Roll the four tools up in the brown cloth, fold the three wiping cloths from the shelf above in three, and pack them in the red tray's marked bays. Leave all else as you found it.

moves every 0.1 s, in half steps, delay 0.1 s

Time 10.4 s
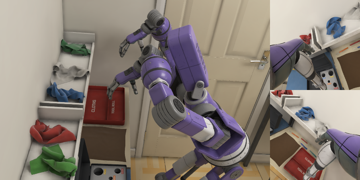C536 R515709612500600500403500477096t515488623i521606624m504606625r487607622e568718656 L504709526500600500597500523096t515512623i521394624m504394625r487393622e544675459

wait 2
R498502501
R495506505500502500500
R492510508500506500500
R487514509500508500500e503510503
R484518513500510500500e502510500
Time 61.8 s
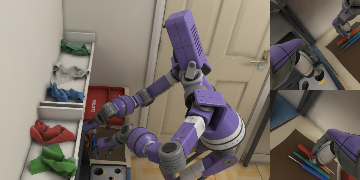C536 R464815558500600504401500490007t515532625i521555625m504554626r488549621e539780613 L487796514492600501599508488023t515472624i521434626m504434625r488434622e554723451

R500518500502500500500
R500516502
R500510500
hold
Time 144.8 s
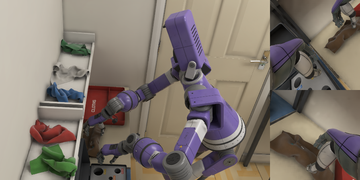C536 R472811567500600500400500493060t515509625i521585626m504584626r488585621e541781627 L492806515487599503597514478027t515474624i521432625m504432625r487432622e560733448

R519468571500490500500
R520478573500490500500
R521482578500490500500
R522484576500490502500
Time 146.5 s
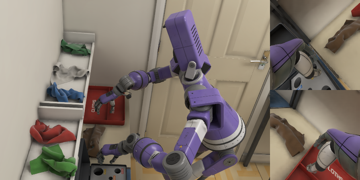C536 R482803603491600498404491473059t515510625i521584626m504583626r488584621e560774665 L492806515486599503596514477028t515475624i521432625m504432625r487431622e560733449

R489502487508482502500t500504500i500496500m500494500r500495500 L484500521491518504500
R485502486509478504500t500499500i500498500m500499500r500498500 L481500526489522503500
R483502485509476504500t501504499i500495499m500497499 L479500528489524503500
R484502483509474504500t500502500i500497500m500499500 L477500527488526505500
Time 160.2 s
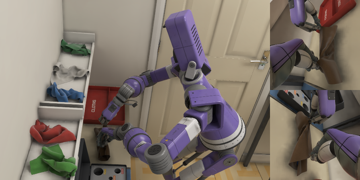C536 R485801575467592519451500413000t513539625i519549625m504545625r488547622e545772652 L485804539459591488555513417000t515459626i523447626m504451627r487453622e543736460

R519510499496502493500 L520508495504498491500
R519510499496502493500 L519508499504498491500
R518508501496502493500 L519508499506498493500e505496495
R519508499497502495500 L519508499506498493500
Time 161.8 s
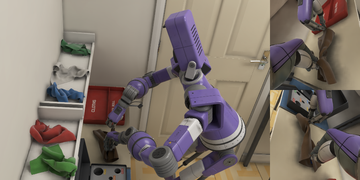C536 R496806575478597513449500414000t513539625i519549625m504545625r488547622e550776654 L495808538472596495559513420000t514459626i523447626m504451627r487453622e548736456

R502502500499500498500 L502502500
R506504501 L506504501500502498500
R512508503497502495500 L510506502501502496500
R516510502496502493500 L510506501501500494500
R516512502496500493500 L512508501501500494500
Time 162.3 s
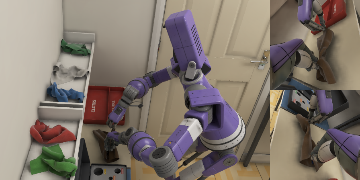C536 R497806575479597512449500414000t513539625i519549625m504545625r488547622e551776655 L496809538473596495558512420000t514459626i523447626m504451627r487453622e548736456

R517512504496500493500 L514508503501502494500
R519512505496500493500 L516510504502502492500
R520512503494500490500 L516510504504502493500
R520514503494500490500 L514510503504500493500
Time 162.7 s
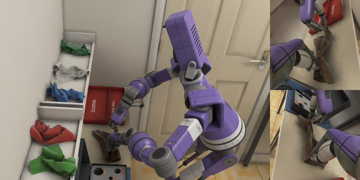C536 R501809575485598509448500414000t513539625i519549625m504545625r488547622e553776656 L499811539478597496558510420000t514459626i523447626m504451627r487453622e548736456

R517514504496500493500 L514512502502500492500
R517516504496500493500 L514512503502500492500
R518518503494500492500 L512512503501502494500
R516520504496500493500 L512514503501502494500
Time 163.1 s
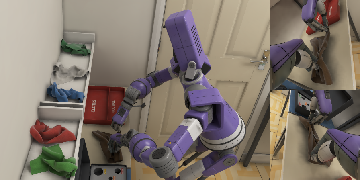C536 R505812576490599506449500414000t513539625i519549625m504545625r488547622e556777658 L502813539483599498559509420000t514459626i523447626m504451627r487453622e548736456

R516522504496500493500 L510516502501500494500
R516524504496500493500 L510518502502500492500
R514522503496500493500 L510518502501500494500
R512520503496500493500 L510516502500500494500
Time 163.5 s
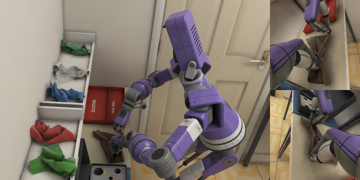C536 R508816576496600502448500414000t513539625i519549625m504545625r488547622e559777660 L504816540487599500559507419000t514459626i523447626m504451627r487453622e548737457

R510518502 L508512502
R507512504499500496500 L504508501501500496500
R506508501499500498500 L504506501
L502504500
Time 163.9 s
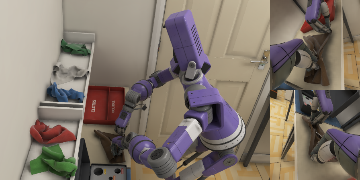C536 R511820577499600500449500414000t513539625i519549625m504545625r488547622e561778661 L506819540491600500559505419000t514459626i523447626m504451627r487453622e547739457

R502504500
hold
hold
hold
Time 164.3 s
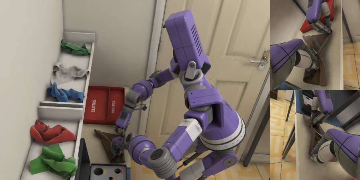C536 R511820577500600500448500414000t513539625i519549625m504545625r488547622e562778661 L506819540491600500559506419000t514459626i523447626m504451627r487453622e547739457

hold
R501500502t503518493i501489495m500498498r500501500 Lt501487496m501504498r500499500
R503500503t503508497i501498499m500506501r499507501 L502502499t501496498i498502499m500497499r500493500
R505500503t502494499i501512501m499519503r499516501 L505502497t501509499i499490500m500489498r500487501
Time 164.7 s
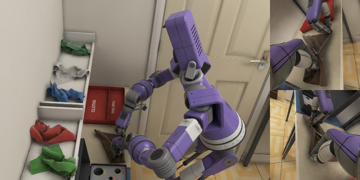C536 R511820577500600500448500414000t514539625i520549625m504545625r488547622e562778661 L506819540491600500559506419000t514459626i523447626m504451627r487453622e547739457

R505500503t501485500i499517501m499520501r500519500 L505502497t501515499i499484500m500479501r499480500
R505502503t501483501i499519500m500515500r501515500 Lt501517498i499483499m500483499r500484500
R506502501t500488501i500512500m500510499r501509499 L502502499t500511499i499489499
R504500501t500496500i500505499 L505502497i499497499r501496500
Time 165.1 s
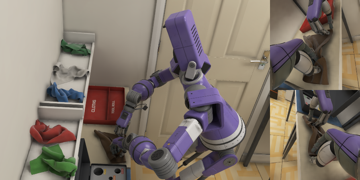C536 R512821578500600500448500414021t515529624i521564626m503564626r487566622e563777662 L507820540491600500559506419022t515471625i522434626m504433627r487435622e548739457

R503500503m500503500 L505502497t500501500
R505502503 L505502497i500501500
R505502503 L502502499500500498500
L502500499
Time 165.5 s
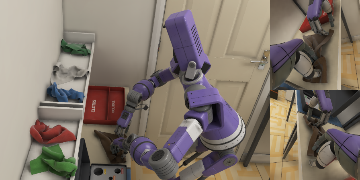C536 R513821578500600500448500414030t515525624i521569625m504569625r488570621e564777663 L508820539491600500559505419030t515476624i521431625m504431625r488431622e549739457

hold
hold
hold
R500488502500502498500 L500490500500498500500
R498476501500506498500 L500478500500494498500
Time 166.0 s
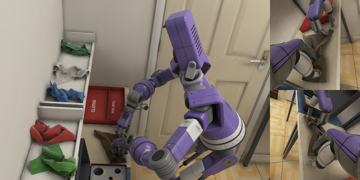C536 R513821579500600500448500414030t515525624i521569625m504569625r488570621e564777663 L508820539492600500559505419030t515476624i521431626m504431625r488431622e549739456

R495460503500512500500 L500464498500490498500e504482493
R495452505500516500500 L499456498503486497500e504476491
R489454512500522500500 L496458491503480497500
R483466518500526500500 L491468485501476496500
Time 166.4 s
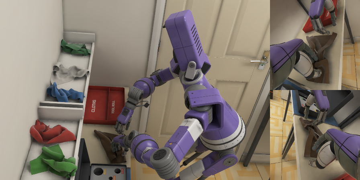C536 R513814579501600500442500418030t515525624i521569625m504569625r488570621e563776663 L508814539493600501564505423030t515476624i521431626m504431625r488431622e549736455

R481476524500530500500 L488476481501472496500
R481482526502530500500 L488482481500472498500
R479486528502530500500 L489486479500470498500
R479486528500530500500 L489486479499470498500
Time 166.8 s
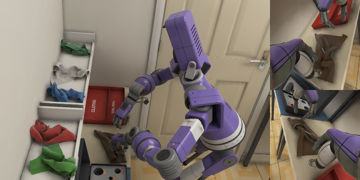C536 R509808584501600500427500431030t515525624i521569625m504569625r488570621e563776664 L506808535495600501577504437030t515476624i521431626m504431625r488431622e552735453

R480486528500532500500e501496504 L489486479499472496500
R479486528500532500500 L489484479501472496500
R479486528502530500500 L487484478500470498500
R479486526502530500500 L489486479499470498500
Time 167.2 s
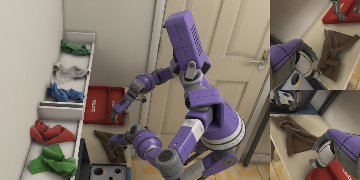C536 R505805590500600500414500449030t515525624i521569625m504569625r488570621e563776665 L504805531498600500589502454030t515476624i521431626m504431625r488431622e553734452

R482486522500526500500 L490488481499476498500
R484490521500522500500 L492490483500480498500
R488492515500518500500 L493492488500484498500
R493496511502512500500 L496494493500488498500
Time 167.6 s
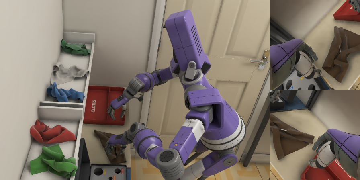C536 R501803594501600500406500466030t515525624i521569625m504569625r488570621e563776664 L502802527499600500596501471030t515476624i521431626m504431625r488431622e554734452

R497498505500506500500 L497496497500494500500
R500498502500502500500
hold
hold
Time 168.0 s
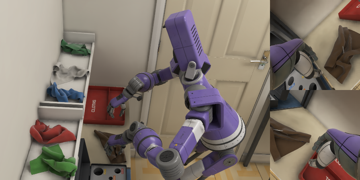C536 R500802596501600500404501472030t515525624i521569625m504569625r488570621e563776663 L502802526500600500597500476030t515476624i521431626m504431625r488431622e554734452

R491502496500498500500t500501500i500499500m500499500r500499500
R482504489500494500500t500504499
R473508485500492500500t500501500
R466508479500490500500t500503500m500499500
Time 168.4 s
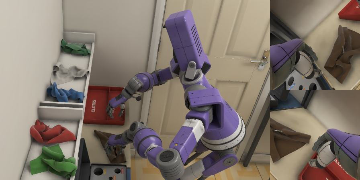C536 R499802595501600500405501470028t515526624i521569625m504568625r488569621e562777662 L502802526500600500597500476030t515476624i521431626m504431625r488431622e554734452

R460510477500488500500t500506499i500497500m500498499
R455510474500486502500t500499501i500500501m501500500
R453512474500486502500m500501500
R454510472500486500500t500496501i500501500m500501500
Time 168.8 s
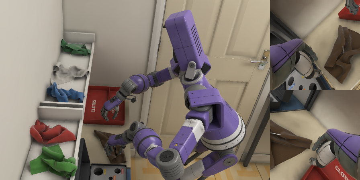C536 R491804591501600500407501462022t515530624i521567625m504567625r488569621e556777658 L502802526500600500597500476030t515476624i521431626m504431625r488431622e554734452

R452510471500486500500
R451510473500486502500
R453512474500486502500
R455516474500486502500
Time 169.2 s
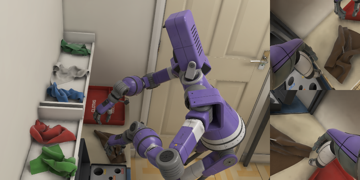C536 R481806585501600500412501453027t515526625i521568625m504568625r488569621e549777652 L502802526500600500597500476030t515476624i521431626m504431625r488431622e554734452

R458528477500490500500
R466542481500494500500
R480546489
R489544495
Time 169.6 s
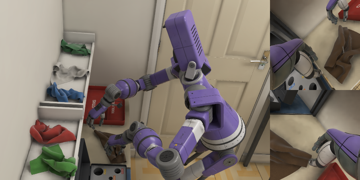C536 R472812580501600501415501447027t515526625i521568625m504568625r488569621e544776645 L502802526500600500597500476030t515476624i521431626m504431625r488431622e554734452

R496536499
R498526500
R500514500
hold
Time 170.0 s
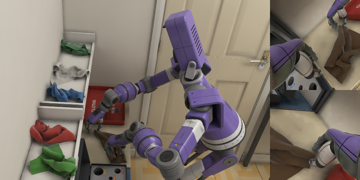C536 R471819580500600500415501447027t515526625i521568625m504568625r488569621e545778643 L502802526500600500597500476030t515476624i521431626m504431625r488431622e554734452

hold
Rt500504500i500498500m500498500r500498500
Rt500506500i500496500m500496500r500496500
Rt500506500i500496500m500496500r500496500
Rt500505500i500495500m500496500r500496500
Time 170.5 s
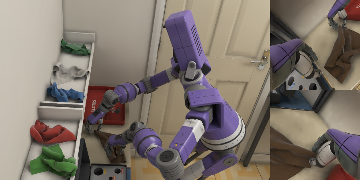C536 R471820579500600500415500447022t515529625i521566625m504566625r488567621e545778643 L502802526500600500597500476030t515476624i521431626m504431625r488431622e554734452

Rt500505500i500495500m500496500r500496500
Rt500505500i500495500m500496500r500496500
Rt500505500i500495500m500496500r500496500
Rt500505500i500495500m500495500r500496500
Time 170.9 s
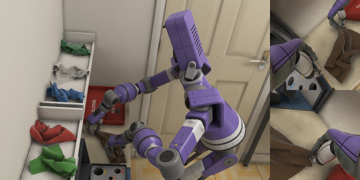C536 R471820579500600500415500447011t515535625i521560625m504561625r488562621e546778643 L502802526500600500597500476030t515476624i521431626m504431625r488431622e554734452

Rt500505500i500495500m500495500r500496500
Rt500505500i500495500m500495500r500495500
Rt500507500i500495500m500495500r500495500
Ri500494499m500495500r500495500
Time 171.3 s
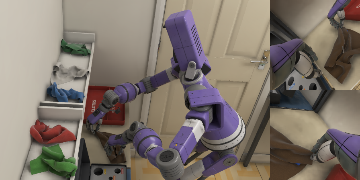C536 R471820579500600500415500447001t515540625i521555626m504555625r488557621e546778643 L502802526500600500597500476030t515476624i521431626m504431625r488431622e554734452

Rt500507499i500492498m500495500r500495500
Ri500493498m500495500r500495500
Rt500508498i499495499m500500499r500495500
Rt501514496i498492497m500499499
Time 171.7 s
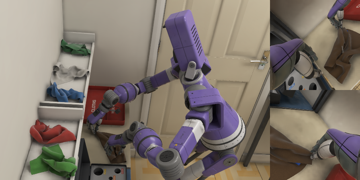C536 R471820579500600500415500447000t515541626i522554627m504550626r488551622e545778643 L502802526500600500597500476030t515476624i521431626m504431625r488431622e554734452

Rt502521493i498488496m500497498
Rt503524491i499485494m501495498
Ri499485494
hold
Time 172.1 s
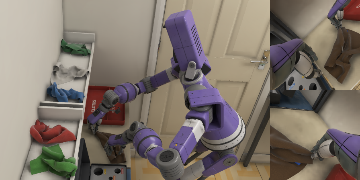C536 R471820579500600500415500447000t514543626i522555627m504549625r488547622e545778643 L502802526500600500597500476030t515476624i521431626m504431625r488431622e554734452

Rm500496498
Rt502521492
hold
hold
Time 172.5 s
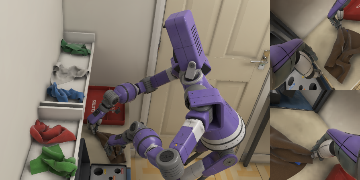C536 R471820579500600500415500447000t515545625i522556627m504549625r488547622e545778643 L502802526500600500597500476030t515476624i521431626m504431625r488431622e554734452

hold
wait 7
R500498500
R500494500
R499490498500502500500
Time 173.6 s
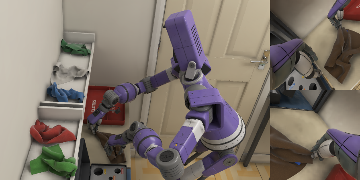C536 R471820579500600500415500447000t514545625i522556627m504549625r488547622e545778643 L502802526500600500597500476030t515476624i521431626m504431625r488431622e554734452

R499488498
R499484498500502502500
R499484498500502502500
R499484498500504500500
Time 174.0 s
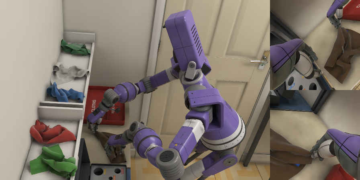C536 R471818579500600500415500448000t514545625i522556627m504549625r488547622e545778643 L502802526500600500597500476030t515476624i521431626m504431625r488431622e554734452

R499484498
R499482498500502500500
R501482496500502500500
R500484498
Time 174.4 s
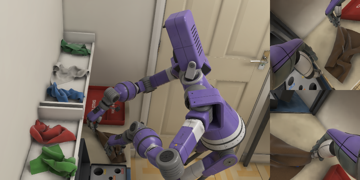C536 R470814579500600500414500449000t514545625i522556627m504549625r488547622e544778643 L502802526500600500597500476030t515476624i521431626m504431625r488431622e554734452

R499488498500502500500
R498492500500502500500
R499494498500502500500
R500496500
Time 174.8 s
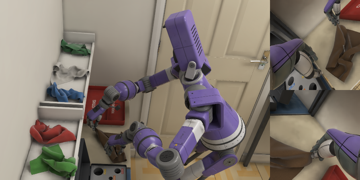C536 R470812578500600500413500451000t514545625i522556627m504549625r488547622e543777643 L502802526500600500597500476030t515476624i521431626m504431625r488431622e554734452

hold
hold
hold
R500500498
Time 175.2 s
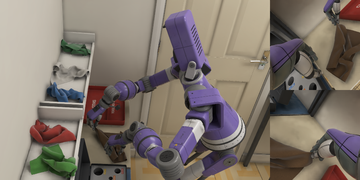C536 R470811578500600500413500451000t514545625i522556627m504549625r488547622e543777643 L502802526500600500597500476030t515476624i521431626m504431625r488431622e554734452

R499498496
R499496489
R500496485
R499494481e490494491
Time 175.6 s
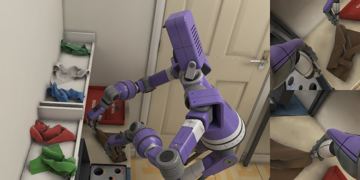C536 R470811577500600500413500451000t514545625i522556627m504549625r488547622e543777642 L502802526500600500597500476030t515476624i521431626m504431625r488431622e554734452

R498494477
R498492475
R499492473
R498490475
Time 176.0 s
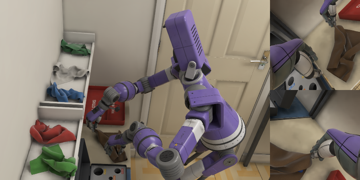C536 R470810573500600500413500451000t514545625i522556627m504549625r488547622e541776639 L502802526500600500597500476030t515476624i521431626m504431625r488431622e554734452

R499492473
R499492473
R498494477
R499494479
